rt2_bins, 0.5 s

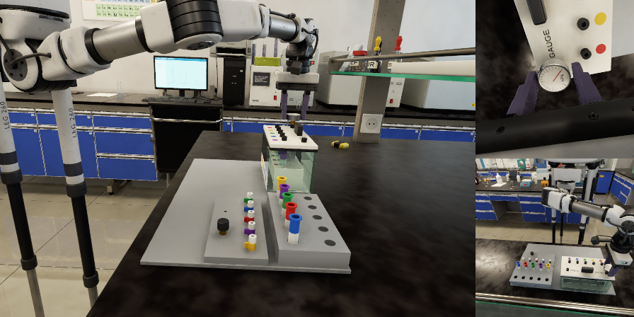R 740 365 174, 0 1 -100, -95 -30 0, 45. Base. Camera 845 -494 302, -29 91 -30, 95 31 4

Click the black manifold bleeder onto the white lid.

0 127 127 145 128 128 128 140 128 128 128
